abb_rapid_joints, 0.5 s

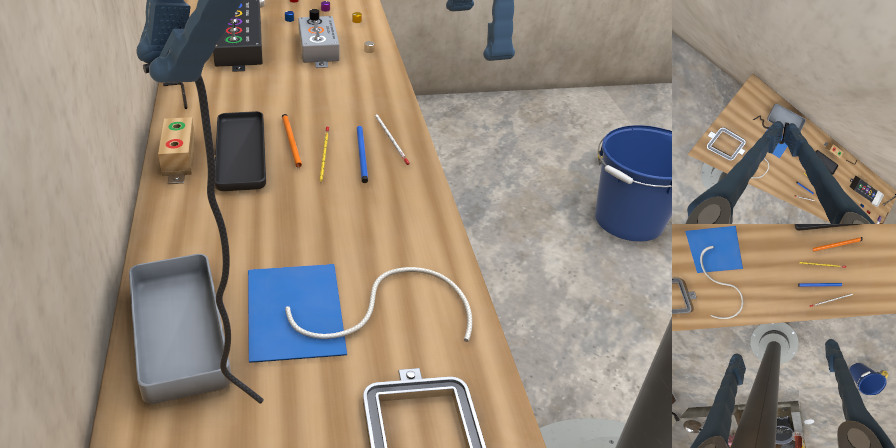R joints 93 37 -76 122 -125 128 -147, 399 -115 267, 0 0 -100, 14 -99 0, 124. L joints 113 37 -91 72 -120 105 -144, 693 252 413, 38 -6 -92, 49 -83 26, 4. Camera 605 689 624, -3 -77 -63, -100 4 0
T_ROB_R: MoveAbsJ [93.2,36.8,-76.0,122.1,-124.8,127.8,-147.0], vmax, fine, tool0;
T_ROB_R: g_MoveTo 124.0;
T_ROB_L: MoveAbsJ [112.6,36.6,-91.0,71.9,-119.9,105.3,-144.2], vmax, fine, tool0;
T_ROB_L: g_MoveTo 4.0;

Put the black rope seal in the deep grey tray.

T_ROB_R: MoveAbsJ [93.1,36.9,-75.9,122.1,-124.8,127.8,-146.9], vmax, fine, tool0;
T_ROB_L: MoveAbsJ [109.4,21.7,-89.9,51.3,-120.1,98.0,-146.5], vmax, fine, tool0;
T_ROB_L: g_MoveTo 0.0;
